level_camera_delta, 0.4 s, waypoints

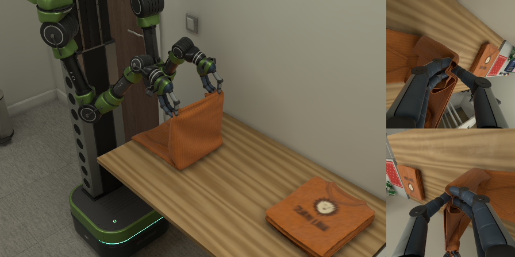R -77 1032 1573, 38 87 -33, -65 50 57, 0, tips 0 -8 146, 12 6 147, -12 6 147. L 101 1031 1740, 42 87 -27, 73 -50 -47, 0, tips 0 7 146, 12 -6 147, -12 -6 147. Base. Camera 2109, 0 58 82, 100 0 0

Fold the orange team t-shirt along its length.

R513490488499499499500t500530481i500476487m500476487 L514490489500499500500t500471482i500523488m500523487 B500500500
